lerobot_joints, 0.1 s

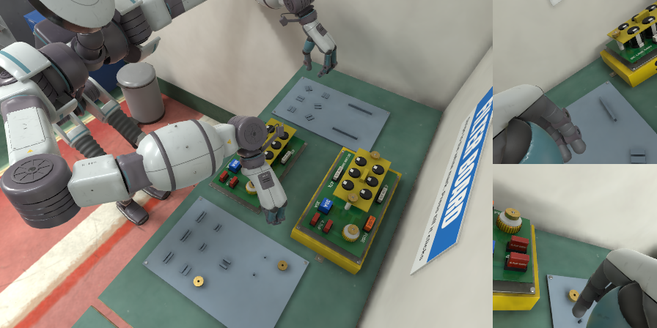R joints 140 29 -102 94 64 -89 98, 868 -85 916, 2 -1 -100, 84 -54 2, 24, tips 21 27 153, 22 89 154, 9 55 91. L joints 148 81 -99 108 79 -67 30, 726 487 976, 1 -1 -100, -100 0 -1, 29, tips 22 -33 153, 34 -82 155, 9 -83 154. Torso joints 268. Base. Camera 1031 -477 1721, -31 50 -81, 84 54 2
{"right_j1.pos": 140.5, "right_j2.pos": 29.3, "right_j3.pos": -101.7, "right_j4.pos": 94.2, "right_j5.pos": 63.7, "right_j6.pos": -89.2, "right_j7.pos": 97.9, "right_grip.pos": 20, "right_thumb_x.pos": 21.1, "right_thumb_y.pos": 27.0, "right_thumb_z.pos": 153.3, "right_index_x.pos": 22.4, "right_index_y.pos": 89.0, "right_index_z.pos": 154.5, "right_middle_x.pos": 8.5, "right_middle_y.pos": 54.6, "right_middle_z.pos": 91.1, "left_j1.pos": 147.9, "left_j2.pos": 80.9, "left_j3.pos": -98.6, "left_j4.pos": 108.1, "left_j5.pos": 79.3, "left_j6.pos": -67.2, "left_j7.pos": 29.9, "left_grip.pos": 24, "left_thumb_x.pos": 21.8, "left_thumb_y.pos": -33.1, "left_thumb_z.pos": 152.8, "left_index_x.pos": 33.9, "left_index_y.pos": -82.2, "left_index_z.pos": 154.8, "left_middle_x.pos": 9.4, "left_middle_y.pos": -82.7, "left_middle_z.pos": 154.2, "t1.pos": 268.2, "forward.pos": 0.0, "left.pos": 0.0, "turn_left.pos": 0.0}

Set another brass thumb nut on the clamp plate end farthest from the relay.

{"right_j1.pos": 139.7, "right_j2.pos": 31.0, "right_j3.pos": -102.2, "right_j4.pos": 90.0, "right_j5.pos": 62.6, "right_j6.pos": -83.1, "right_j7.pos": 90.1, "right_grip.pos": 20, "right_thumb_x.pos": 20.7, "right_thumb_y.pos": 26.9, "right_thumb_z.pos": 153.3, "right_index_x.pos": 22.6, "right_index_y.pos": 88.7, "right_index_z.pos": 154.7, "right_middle_x.pos": 8.3, "right_middle_y.pos": 54.5, "right_middle_z.pos": 92.6, "left_j1.pos": 147.9, "left_j2.pos": 80.8, "left_j3.pos": -98.7, "left_j4.pos": 108.0, "left_j5.pos": 79.4, "left_j6.pos": -67.1, "left_j7.pos": 29.9, "left_grip.pos": 25, "left_thumb_x.pos": 21.9, "left_thumb_y.pos": -33.2, "left_thumb_z.pos": 153.2, "left_index_x.pos": 33.9, "left_index_y.pos": -82.3, "left_index_z.pos": 154.8, "left_middle_x.pos": 9.3, "left_middle_y.pos": -82.3, "left_middle_z.pos": 154.2, "t1.pos": 268.5, "forward.pos": 0.0, "left.pos": -0.2, "turn_left.pos": 0.0}
